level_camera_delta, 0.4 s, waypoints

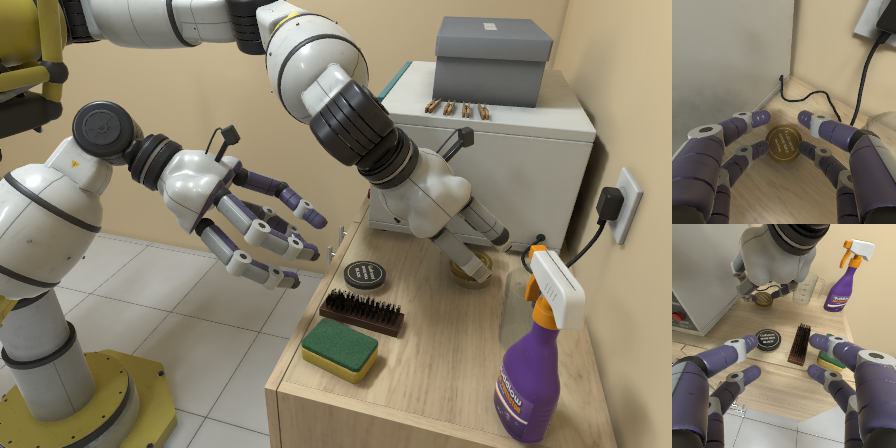R -54 407 621, 85 51 -13, -9 -11 -99, 84, tips 29 -55 235, 29 55 235, -29 54 235, -29 -55 234. L 246 428 664, 67 71 24, 33 0 -94, 43, tips 29 34 234, 29 -34 235, -29 -38 235, -29 38 235. Camera 501, 0 51 86, 100 -1 0

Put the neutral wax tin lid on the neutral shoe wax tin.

R500500500500500500499t500500500i500499500m500500500r500500500 L502506500500500500500t500500500i500500500m500530489r500470489
